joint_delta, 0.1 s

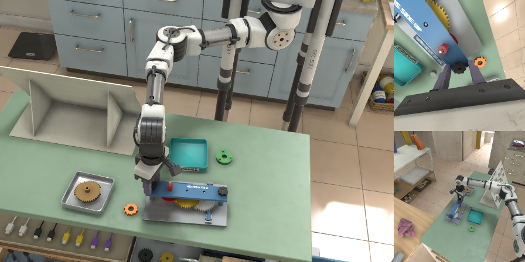R joints 63 92 -92 76 92 -88 116, 792 -263 941, 0 -1 -100, 97 -23 0, 42. Torso joints 687. Base. Camera 1568 -23 2008, -69 -11 -72, -22 97 6

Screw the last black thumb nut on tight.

R497507490495512504212500
